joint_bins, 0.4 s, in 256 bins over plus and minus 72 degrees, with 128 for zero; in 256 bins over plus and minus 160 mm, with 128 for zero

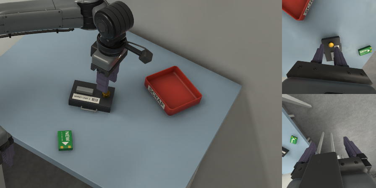R joints 17 -6 -53 93 30 -110 24, 386 69 148, 0 0 -100, 0 -100 0, 94. L joints 10 -7 59 97 -62 -104 -165, 341 470 71, 0 0 -100, 21 -98 0, 34. Torso joints 548. Base. Camera 835 -160 975, -34 56 -76, 75 64 13

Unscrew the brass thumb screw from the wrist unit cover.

128 128 128 128 128 128 128 255 127 129 126 126 128 130 130 93 128 128 128 128
